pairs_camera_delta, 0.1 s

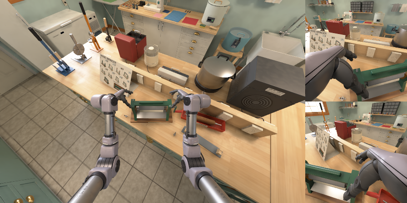R 138 -15 720, -56 41 72, 7 -84 54, 96, tips 15 -13 123, 26 106 124, 5 101 125, -11 40 66, -27 38 59. L -158 -14 720, 56 41 72, 8 84 -54, 96, tips 15 12 123, 26 -105 124, 5 -106 125, -11 -40 66, -27 -38 60. Base. Head 0 60. Camera 902, 0 -50 -87

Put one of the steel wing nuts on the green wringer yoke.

R: position x=+0 y=+0 z=+0 rotation rx=+0.0 ry=-0.1 rz=-0.1 thumb thumb_x=+0 thumb_y=+1 thumb_z=+0 index index_x=-1 index_y=+0 index_z=+0 middle middle_x=+0 middle_y=+6 middle_z=+0 ring ring_x=+0 ring_y=+0 ring_z=-1 little little_x=+0 little_y=+1 little_z=+0 | L: position x=+0 y=+0 z=+0 thumb thumb_x=+0 thumb_y=-1 thumb_z=+0 index index_x=+0 index_y=+0 index_z=+0 middle middle_x=+0 middle_y=+0 middle_z=+0 ring ring_x=+0 ring_y=+0 ring_z=+0 little little_x=+0 little_y=+0 little_z=+0 | base forward=+0 left=+0 turn_left=+0.0
